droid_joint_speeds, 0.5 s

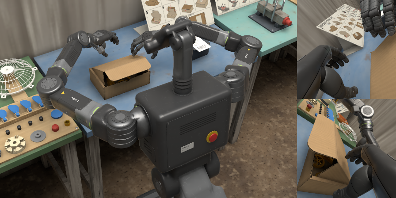R joints 84 55 -67 104 110 -48 -38, 524 -117 131, 19 33 -92, 23 90 37, 82, tips 15 -2 125, 21 95 126, 4 95 125, -13 96 121, -28 97 106. L joints 94 27 -81 71 117 -40 -39, 647 -12 120, 16 -39 -91, -34 84 -42, 60, tips 15 -9 124, 21 -85 125, 4 -84 126, -12 -84 122, -27 -87 109. Torso joints 176. Base. Camera -693 582 1211, 62 -37 -69, -49 -87 3

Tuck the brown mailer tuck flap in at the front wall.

[0.44, -0.02, -0.21, 0.41, -0.85, -0.05, 1.56, 0.12, 0.000, 0.000, 0.000, 0.000, 0.000, 0.000, 0.000, 0.000, 0.000, 0.000, 0.000, 0.000, 0.000, 0.000, 0.000, 0.00, 0.00, 0.00, 0.00, 0.00, 0.00, 0.00, 0.37, 0.000, 0.000, 0.000, 0.000, 0.000, 0.000, 0.000, 0.000, 0.000, 0.000, 0.000, 0.000, 0.000, 0.000, 0.000, 0.000, 0.000, 0.000, 0.000]
